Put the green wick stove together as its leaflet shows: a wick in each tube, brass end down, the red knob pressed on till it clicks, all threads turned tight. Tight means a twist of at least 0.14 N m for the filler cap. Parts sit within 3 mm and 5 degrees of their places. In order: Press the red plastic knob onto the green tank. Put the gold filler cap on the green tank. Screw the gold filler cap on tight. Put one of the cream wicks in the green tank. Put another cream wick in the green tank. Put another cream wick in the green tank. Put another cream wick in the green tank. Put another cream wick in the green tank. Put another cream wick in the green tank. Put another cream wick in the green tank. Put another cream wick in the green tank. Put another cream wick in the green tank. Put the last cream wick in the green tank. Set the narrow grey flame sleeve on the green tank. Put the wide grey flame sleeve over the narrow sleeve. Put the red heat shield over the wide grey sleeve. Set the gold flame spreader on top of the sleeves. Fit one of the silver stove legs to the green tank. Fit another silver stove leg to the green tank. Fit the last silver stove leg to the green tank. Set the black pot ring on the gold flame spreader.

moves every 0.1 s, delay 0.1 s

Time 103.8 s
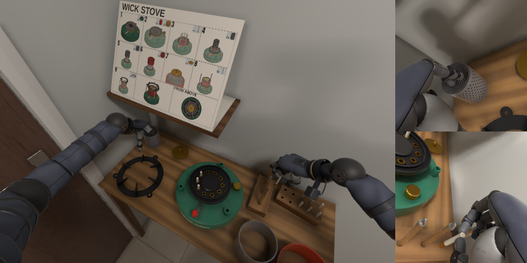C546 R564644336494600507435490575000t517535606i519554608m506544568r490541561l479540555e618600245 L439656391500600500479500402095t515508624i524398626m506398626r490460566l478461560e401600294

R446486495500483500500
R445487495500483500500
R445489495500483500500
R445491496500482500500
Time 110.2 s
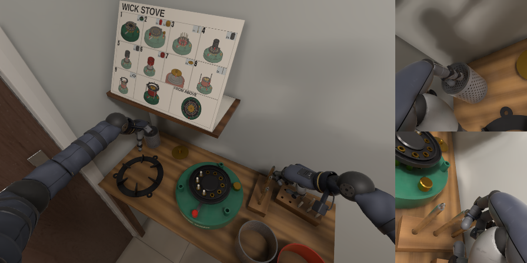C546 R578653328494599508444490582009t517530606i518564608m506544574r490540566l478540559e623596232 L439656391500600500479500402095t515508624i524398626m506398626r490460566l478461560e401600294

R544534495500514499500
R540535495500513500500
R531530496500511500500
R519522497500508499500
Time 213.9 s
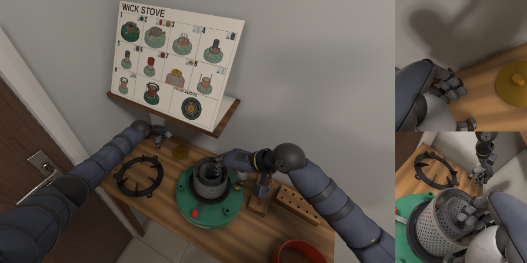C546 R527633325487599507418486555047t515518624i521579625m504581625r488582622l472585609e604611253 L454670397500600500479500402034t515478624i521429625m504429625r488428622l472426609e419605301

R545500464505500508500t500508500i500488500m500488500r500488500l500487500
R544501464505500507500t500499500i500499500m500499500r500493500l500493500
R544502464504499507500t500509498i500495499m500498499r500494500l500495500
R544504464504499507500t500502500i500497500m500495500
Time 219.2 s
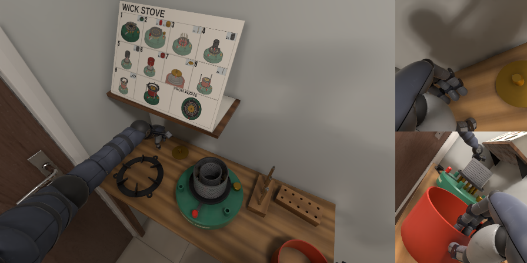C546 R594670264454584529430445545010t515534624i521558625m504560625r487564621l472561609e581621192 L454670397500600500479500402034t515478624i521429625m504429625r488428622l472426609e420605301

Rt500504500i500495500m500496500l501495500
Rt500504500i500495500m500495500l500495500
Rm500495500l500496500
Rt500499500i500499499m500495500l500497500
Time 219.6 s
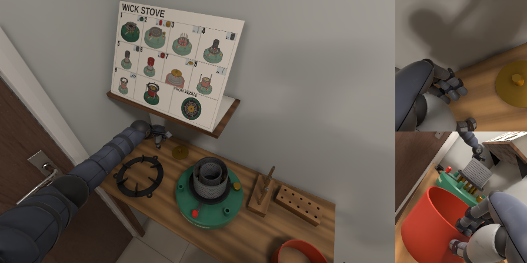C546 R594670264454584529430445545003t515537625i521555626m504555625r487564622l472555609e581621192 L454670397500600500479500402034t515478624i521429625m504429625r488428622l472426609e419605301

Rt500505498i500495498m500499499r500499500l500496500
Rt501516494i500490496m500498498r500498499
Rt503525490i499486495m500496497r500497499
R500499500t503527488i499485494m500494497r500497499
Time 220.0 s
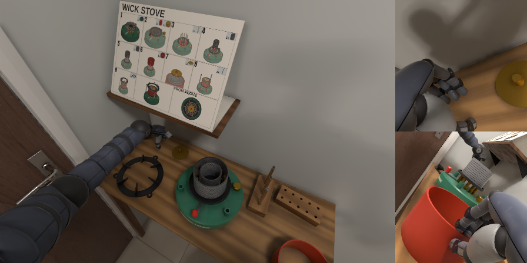C546 R594670264454584529430445545000t515539624i521553625m504554625r487563621l472551609e581621192 L454670397500600500479500402034t515478624i521429625m504429625r488428622l472426609e419605301

R500493500
R498485500t503524489i498484493m501493496
R493475503501497501500r500497499e504495493
R487467507501493502500e512491491
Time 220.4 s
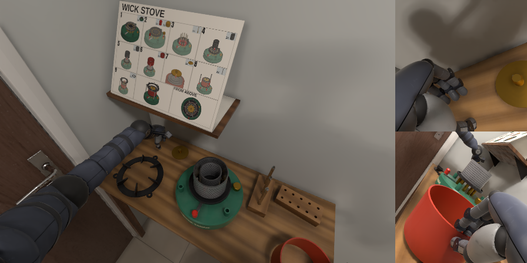C546 R593664264453584529429445544000t515540623i520554626m504554624r487562621l472551609e581620190 L454670397500600500479500402034t515478624i521429625m504429625r488428622l472426609e419605301

R478462512501491502500e511493494
R469462515501492503500e503498498
R464463517501493503500
R463464518501494502500
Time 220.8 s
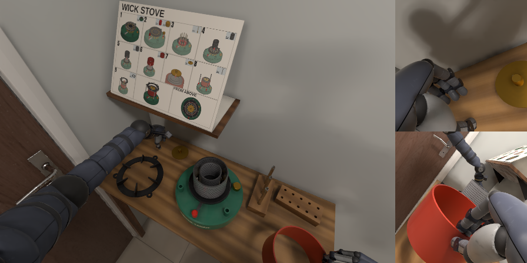C546 R581649270448582523425443535000t515541623i519554626m505553624r487561621l472551609e584618189 L454670397500600500479500402034t515478624i521429625m504429625r488428622l472426609e419605301

R462465520501495502500
R462467521501496502500
R463469523501497502500
R463470525501498502500
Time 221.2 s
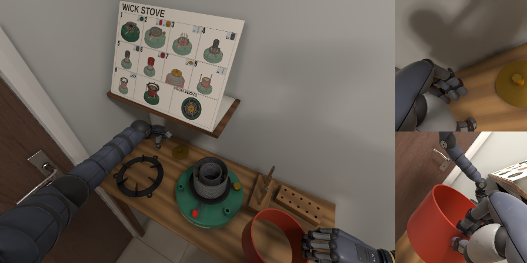C546 R565634279446581520424442529000t515541623i519554626m505553624r487561621l472551609e583621194 L454670397500600500479500402034t515478624i521429625m504429625r488428622l472426609e419605301

R464472528501498502500
R464473531501498501500
R466475534501498501500e498512540
R468477537501498501500
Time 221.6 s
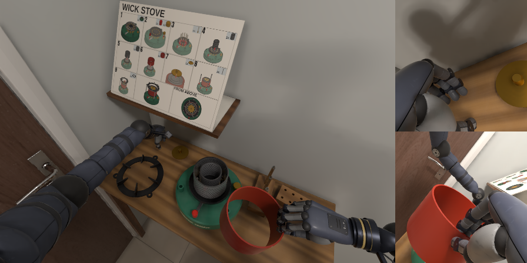C546 R549623292444581519424441526000t515541623i519554626m505553624r487561620l472551609e584626208 L454670397500600500479500402034t515478624i521429625m504429625r488428622l472426609e419605301

R470480540
R472482543501499501500
R475485546
R478488548501499501500e490500553
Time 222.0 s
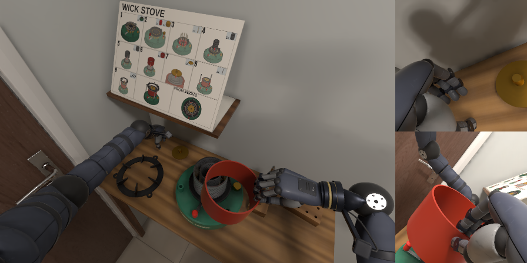C546 R536615312443580518423441524000t515541623i519554626m505553624r487561620l472551609e583628229 L454670397500600500479500402034t515478624i521429625m504429625r488428622l472426609e419605301

R481492549e488497551
R485495549e489494547
R490499541501500501500
R495502530t503523490i501483493m500494498
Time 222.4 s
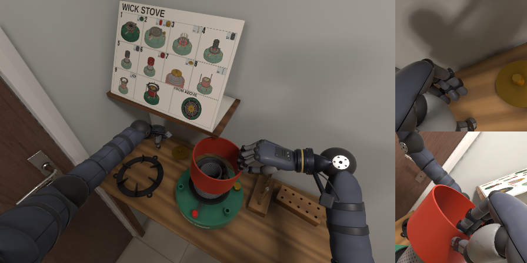C546 R530613329443580517423440523000t515541623i519554626m505553624r487560620l472551609e579625249 L454670397500600500479500402034t515478624i521429625m504429625r488428622l472426609e420605300

R498506516
R500508506
R501506501i497485494r500499500
hold
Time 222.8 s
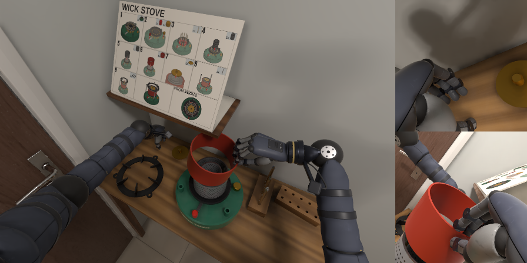C546 R529616333442580517423440523000t516540624i524552626m504553625r487562621l472551609e577625252 L454670397500600500479500402034t515478624i521429625m504429625r488428622l472426609e419605301

hold
hold
R500500500499500499500
R499500500498500497500
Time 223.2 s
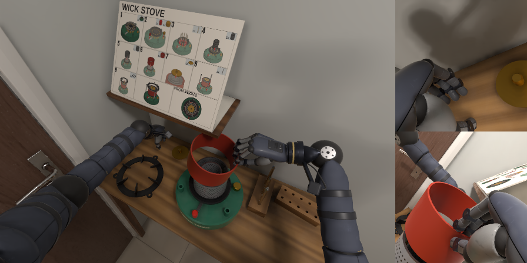C546 R529616333443580517423440523000t516540624i524552626m504553625r487562621l472551609e578625252 L454670397500600500479500402034t515478624i521429625m504429625r488428622l472426609e419605300

R498501500496500495500
R498501501496499494500
R499501501496499495500
R500501500497500497500i495485493m500494497r501497499
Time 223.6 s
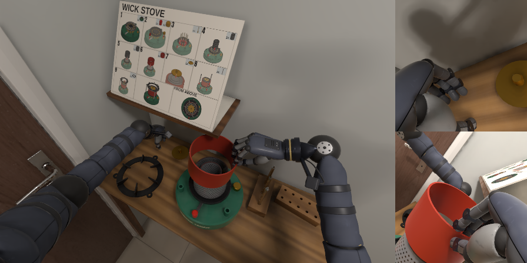C546 R529617333450586512418448526000t516540624i524552626m504553625r487562621l472551609e579623255 L454670397500600500479500402034t515478624i521429625m504429625r488428622l472426609e419605300

R500500500
R500499500500500499500
hold
hold
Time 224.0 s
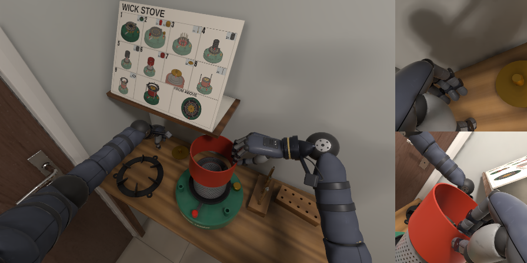C546 R529617334452587511417451527000t514540623i517553626m504553625r488560621l472551609e580623256 L454670397500600500479500402034t515478624i521429625m504429625r488428622l472426609e419605301

R499502496503500500500t505523490i502483492m501494496
R498505492505500499500
R498512493
R499520497502500500500i495486494
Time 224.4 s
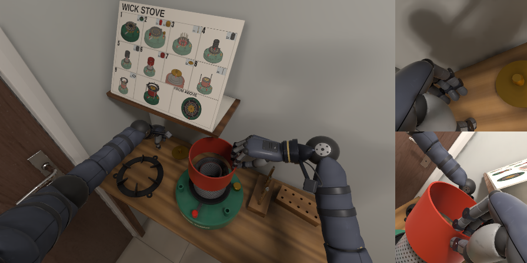C546 R528620332453587515417450525000t516540624i526551625m505553625r488562621l472551609e580624252 L454670397500600500479500402034t515478624i521429625m504429625r488428622l472426609e419605301

R500526500
R500529500
R500530500i496483492
R500529499
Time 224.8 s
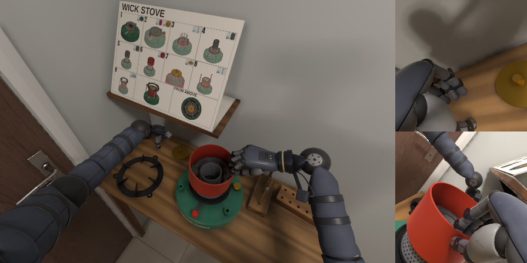C546 R528632332453587515417450524000t515541624i521553626m505554625r488561621l472551609e578626247 L454670397500600500479500402034t515478624i521429625m504429625r488428622l472426609e419605300

R500523499
R500517500
R501509500
hold
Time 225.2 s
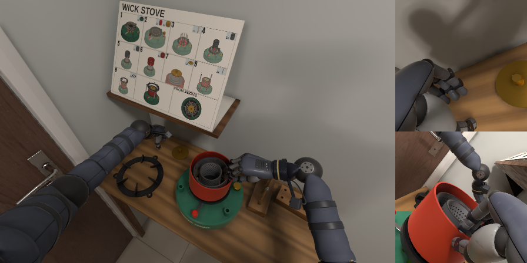C546 R528640332452587515417450524000t514541623i517553625m505553624r488560621l472551609e577627246 L454670397500600500479500402034t515478624i521429625m504429625r488428622l472426609e419605301

hold
R500499500t506522490
hold
R500501500502500500500
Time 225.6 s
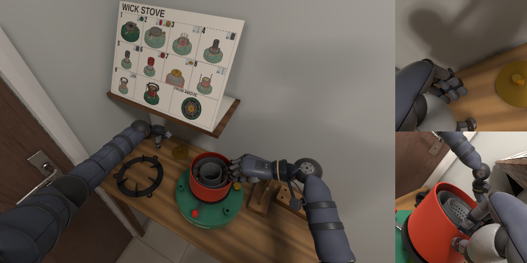C546 R529640332453587515417450524000t514541623i517553625m505553624r488560621l472551609e577627246 L454670397500600500479500402034t515478624i521429625m504429625r488428622l472426609e419605301

R500502499504500500500
R500503499503501501500
R501504499i503482492r499500500
R502503498500500501500e496501498
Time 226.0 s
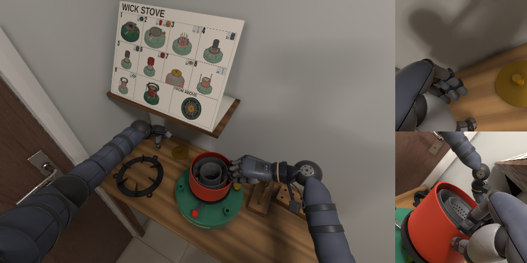C546 R529641332452586519417449523000t514541623i517553625m505553624r488560621l472551609e577627244 L454670397500600500479500402034t515478624i521429625m504429625r488428622l472426609e419605301

R503502498
R501501500500500499500
R499501501499500498500
hold
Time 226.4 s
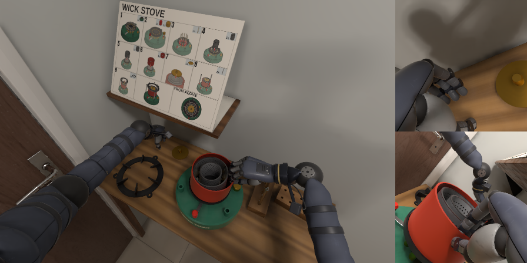C546 R529642331454587518416450523000t515541623i517553625m505553624r487560621l472551609e576628244 L454670397500600500479500402034t515478624i521429625m504429625r488428622l472426609e419605300

R499500500500500499500
hold
hold
R500500499t503517494i503485494m500496498r500499500
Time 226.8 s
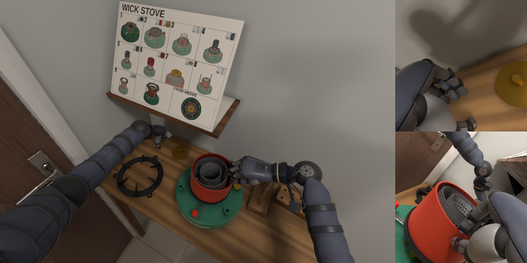C546 R529642332455587518416451524000t515541623i517553625m505553624r487560621l472551609e576628244 L454670397500600500479500402034t515478624i521429625m504429625r488428622l472426609e419605301

Rt501506498i501495498m500499499 L500500500
R501500499t500499500i499501500m500501500r500501500l500501500 L504499500
R501499499t500498500i498502500m500502500r500503500l500503500 L511499499
R501494499t500497500i498503500m500503500r500504500l500504500 L524503499
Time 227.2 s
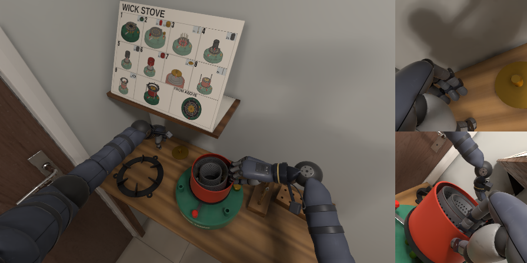C546 R530642331455587518416451523001t514539624i517555626m505555625r487561621l472552609e577628244 L456670397500600500479500402034t515478624i521429625m504429625r488428622l472426609e421606301

R501487499t500496500i499503500m500504500r500505500l500505500 L535507499
R503479500499501498500t500495500i501505499m500506500l500509500 L541509499
R507475499497502496500i503504499m500503500r500500501l500508500 L540510499
R518477497496503492500i504503500r500497501l500507500 L530508499
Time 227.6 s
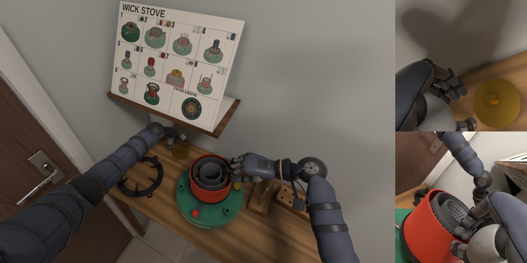C546 R531635331457589517415454526011t514534624i518560625m505561625r487566621l472561609e579626245 L472674397500600500479500402034t515478624i521429625m504429625r488428622l472426609e432607303

R529482495494505489500m499501500r500496500l500503500 L517506499
R538489493493506487500 L507504500
R542494492492507486500t501499501
R544498492492507485500e524489500
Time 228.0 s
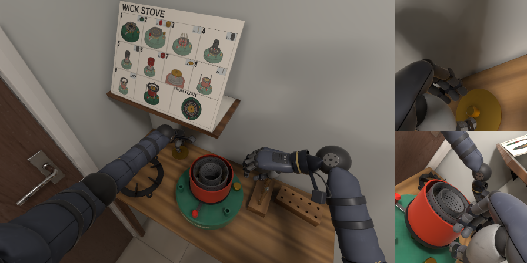C546 R547630328476596511411473537013t515533624i520562626m504561625r487562621l472564609e590622246 L477676397500600500479500402034t515478624i521429625m504429625r488428622l472426609e436607304

R543500493492506486500i501500500
R539501494493506487500
R535502494494505488500
R525502495496504491500
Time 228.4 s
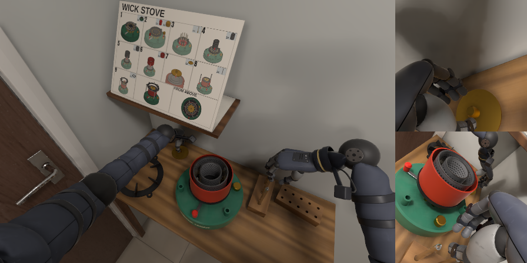C546 R564630325495600502411495546014t515532625i521562626m504562625r487562621l472564609e599617246 L477676397500600500479500402034t515478624i521429625m504429625r488428622l472426609e436607304

R514502498497502495500
R505502499
R501501500
hold
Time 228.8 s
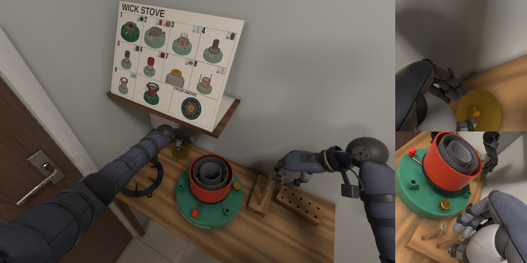C546 R568631324500600500412500548014t515532625i521562626m504562625r487562621l472564609e601616246 L477676397500600500479500402034t515478624i521429625m504429625r488428622l472426609e436607304

hold
Rt500499500i500502500m500499500
Rt499490502i499513503m501493496r501496498l501499500
Rt499474502i497528502m502482477r502483484l504488494
Rt500463499i496537498m502485461r503476463l507478479
Rt501466496i495530495m502493461r502485458l506477461
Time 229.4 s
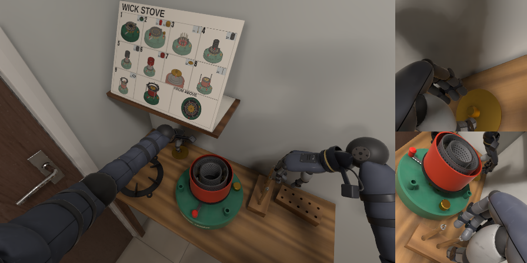C546 R568631324500600500412500548034t514515627i519583628m505547609r489549610l475555605e601616246 L477676397500600500479500402034t515478624i521429625m504429625r488428622l472426609e436607304

Rm501499478r501497465l503490462
Rm500498491l500499475
Rm500499495r500502494l500500492
Rr500500498l500500498
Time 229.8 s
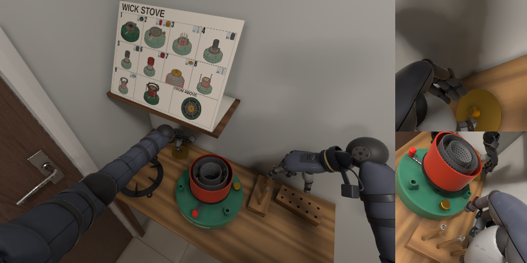C546 R568631324500600500412500548071t515488623i515606624m506543578r490540568l479539563e601616246 L477676397500600500479500402034t515478624i521429625m504429625r488428622l472426609e436607304

Rr500500498l500500498
hold
Rl500500498
hold
Rt500510502i500489502 L500501499
Rt500517502i500482502 L499507498
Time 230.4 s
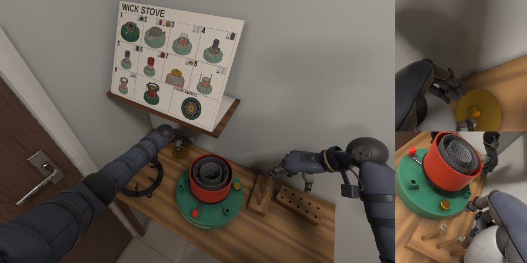C546 R568631324500600500412500548068t515490623i515603624m506543575r490540566l479539560e601616246 L477676396500600500479500402034t515478624i521429625m504429625r488428622l472426609e436607304

Rt500516501i500484501 L498513498
Rt500511500i500488500 L499516498
Rt500510500i500488500 L500515499
Rt500513500i500488500 L500509500
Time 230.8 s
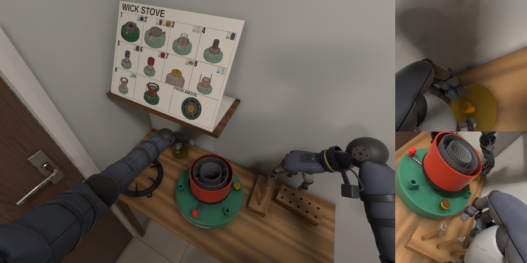C546 R568631324500600500412500548040t515508625i515583626m506543575r490540566l479539560e601616246 L476682396500600500479500402034t515478624i521429625m504429625r488428622l472426609e438608303

Rt500512500i500488500
Rt500510500i500488500
Rt500509500i500495500
Rt500508500i500495500
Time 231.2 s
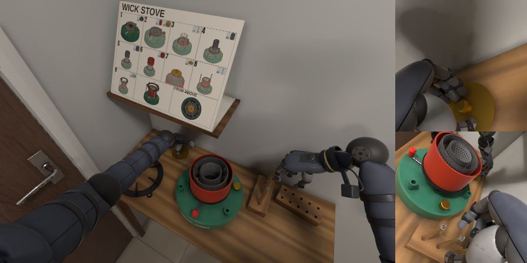C546 R568631324500600500412500548019t515522625i515569626m506543575r490540566l479539560e601616246 L476682396500600500479500402034t515478624i521429625m504429625r488428622l472426609e439607304

Rt500503499i500493499m500501499 Lt500499500i500502500m500501500r500502500l500501500
Ri500499500m500501500 Lt500495500i500505500m500504500r500506500l500505500
Rt500505499i500495499m500500499
Rt500499500i500502500m500500501 Lt500496500i500505500m500504500r500506500l500505500
